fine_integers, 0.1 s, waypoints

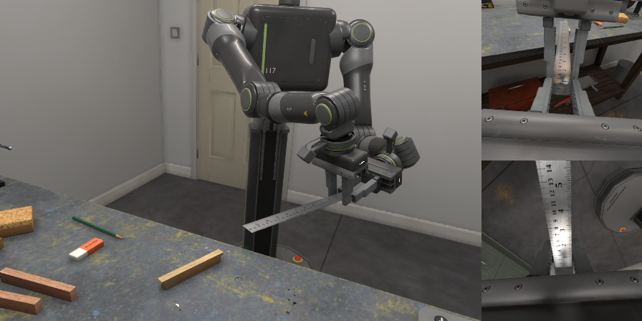R 640 0 63, -13 22 -97, -87 -50 0, 27. L 623 31 60, 46 -83 -30, -87 -49 0, 27. Camera 1309 -327 399, -93 14 -35, 13 99 5
64034,-46,6274,-25922,14990,3467,2698,62264,3126,6009,18470,-10891,13519,2687

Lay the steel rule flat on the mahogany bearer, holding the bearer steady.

64045,-111,6284,-25943,15029,3457,2009,62279,3252,6018,18528,-10887,13420,2095
